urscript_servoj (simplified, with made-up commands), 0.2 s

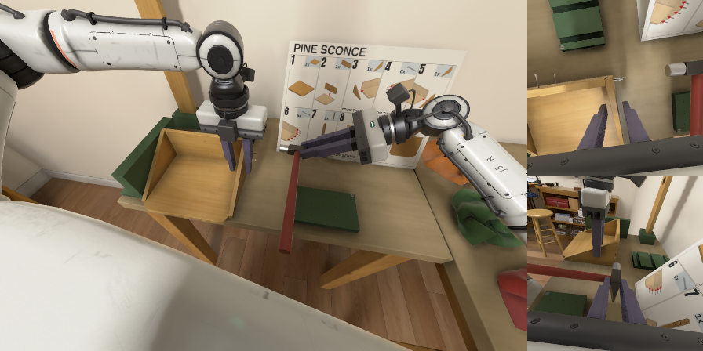R joints 61 28 -55 84 -70 69 -57, 494 38 92, -12 86 -50, 99 14 0, 20. L joints 107 47 -101 115 101 -86 76, 407 187 62, 0 0 -100, 16 -99 0, 32. Torso joints 292. Base. Head 20 52. Camera 141 26 414, 58 21 -79, 34 -94 0
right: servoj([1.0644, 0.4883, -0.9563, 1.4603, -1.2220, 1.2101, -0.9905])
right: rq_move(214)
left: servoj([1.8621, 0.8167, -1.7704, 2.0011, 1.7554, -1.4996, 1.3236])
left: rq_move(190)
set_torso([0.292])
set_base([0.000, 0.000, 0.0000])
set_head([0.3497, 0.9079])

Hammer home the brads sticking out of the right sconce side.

right: servoj([1.0648, 0.4871, -0.9554, 1.4563, -1.2168, 1.2134, -0.9882])
right: rq_move(255)
left: servoj([1.8612, 0.8167, -1.7708, 2.0003, 1.7549, -1.4991, 1.3229])
left: rq_move(254)
set_base([0.000, 0.000, 0.0002])
set_head([0.3478, 0.9075])
